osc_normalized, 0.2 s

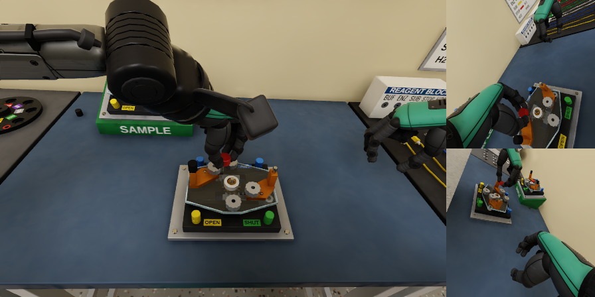R 359 -406 107, 0 1 -100, 77 64 1, 33, tips 15 23 124, 23 71 125, 7 71 125, -10 40 66, -21 39 60. L 418 -109 122, 2 -2 -100, -61 79 -3, 13, tips 15 -32 124, 24 -60 125, 7 -62 125, -10 -43 56, -22 -42 51. Base. Head -16 32. Camera 175 -25 381, 69 -23 -68, -26 -96 5

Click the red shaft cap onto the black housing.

[0.000, 0.000, 0.000, 0.000, 0.000, 0.000, 0.31, 0.000, 0.000, 0.000, 0.000, 0.000, 0.000, 0.000, 0.000, 0.000, 0.000, 0.000, 0.000, 0.000, 0.000, 0.000, -0.034, -0.063, -0.113, 0.001, 0.001, -0.058, 1.00, 0.000, 0.000, 0.000, 0.000, 0.000, 0.000, 0.000, 0.000, 0.000, 0.000, 0.000, 0.000, 0.000, 0.000, 0.000, 0.000, 0.000, 0.000, 0.000, 0.000]
